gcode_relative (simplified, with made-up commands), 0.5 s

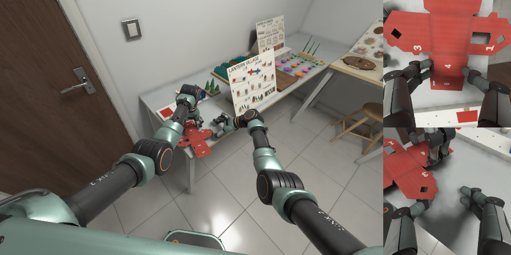R 666 -40 20, 22 71 -67, 97 -18 13, 50, tips 0 -34 146, 12 33 147, -12 33 146. L 637 79 37, 0 -1 -100, -51 86 0, 56, tips 0 36 142, 12 -37 143, -12 -37 143. Base. Camera 132 10 657, 64 8 -77, 13 -99 0

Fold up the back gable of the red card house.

T1 G91 G1 X0.2 Y8.5 Z10.6 A5.2 B0.9 C-0.8 S50.2
T1 M100 (thumb) 0.0 0.4 -1.1
T2 G91 G1 X-0.4 Y-0.3 Z-23.2 A0.0 B0.0 C0.0 S40.7
